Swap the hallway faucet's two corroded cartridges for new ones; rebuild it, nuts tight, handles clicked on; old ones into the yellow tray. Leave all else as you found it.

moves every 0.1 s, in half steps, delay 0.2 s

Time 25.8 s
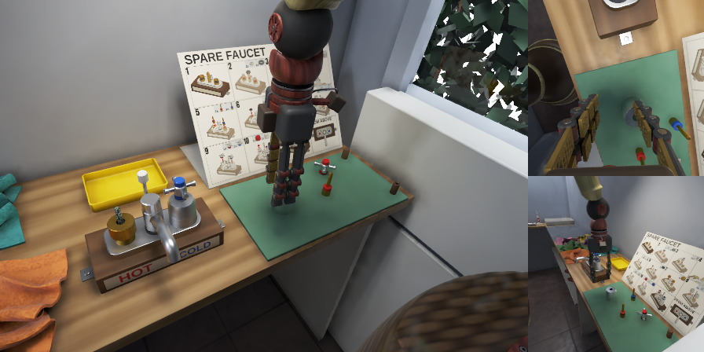C539 R515593355500600501472499596051e538430310

R435444434497524500500
R427444441497524500500
R420446446499524502500
R414448454499524502500
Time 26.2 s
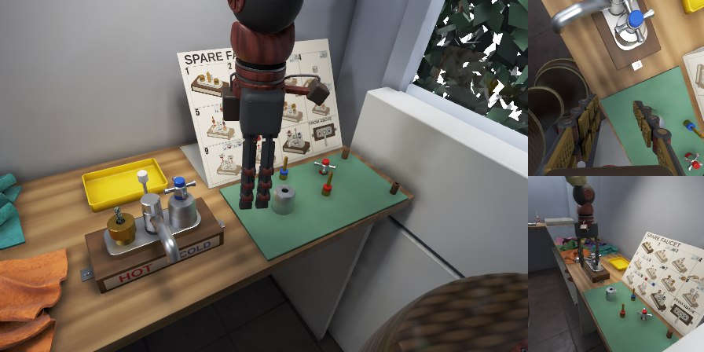C539 R502582342501600501489499599051e534422297

R410454458497524503500
R404460469497524503500
R401466476499526502500
R396480485499528502500
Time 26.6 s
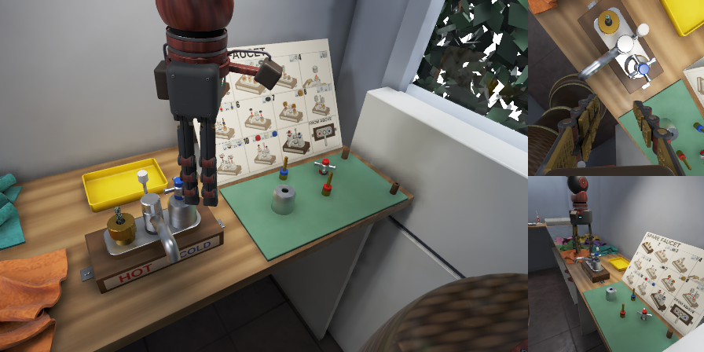C539 R483572334500600501507499600051e529419289

R394494494499530502500
R406518501497530503500
R422538507497530503500
R450558508499526502500
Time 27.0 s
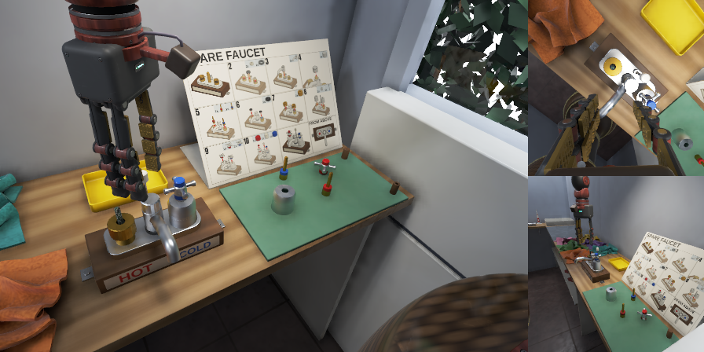C539 R464571332501600501525499597051e521422288

R471566507500522503500
R487566503500514503500
R497558500500508503500
R501554498
